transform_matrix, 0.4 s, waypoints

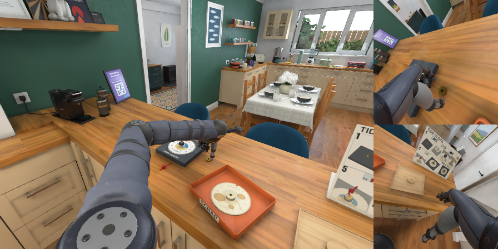R 368 -50 243, 0 0 -100, 100 0 0, 96, tips 15 -12 123, 21 106 124, 4 106 125, -13 107 122, -28 104 102. L 530 628 43, 0 0 -100, -27 -96 0, 34, tips 15 -13 124, 15 -81 125, 7 -43 74, -10 -40 66, -21 -39 60. Camera 95 80 549, 44 78 -45, 87 -49 0
right matrix: 0.000 1.000 -0.001 0.368 1.000 0.000 0.000 -0.050 0.000 -0.001 -1.000 0.243; gripper: 0.096; thumb: 0.015 -0.012 0.123; index: 0.021 0.106 0.124; middle: 0.004 0.106 0.125; ring: -0.013 0.107 0.122; little: -0.028 0.104 0.102
left matrix: 0.962 -0.274 -0.001 0.530 -0.274 -0.962 0.004 0.628 -0.002 -0.003 -1.000 0.043; gripper: 0.034; thumb: 0.015 -0.013 0.124; index: 0.015 -0.081 0.125; middle: 0.007 -0.043 0.074; ring: -0.010 -0.040 0.066; little: -0.021 -0.039 0.060

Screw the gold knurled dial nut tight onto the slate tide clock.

right matrix: 0.006 1.000 -0.001 0.368 1.000 -0.006 0.000 -0.050 0.000 -0.001 -1.000 0.243
left matrix: 0.961 -0.277 -0.001 0.529 -0.277 -0.961 0.004 0.628 -0.002 -0.004 -1.000 0.024; gripper: 0.023; thumb: 0.015 -0.020 0.124; index: 0.015 -0.072 0.125
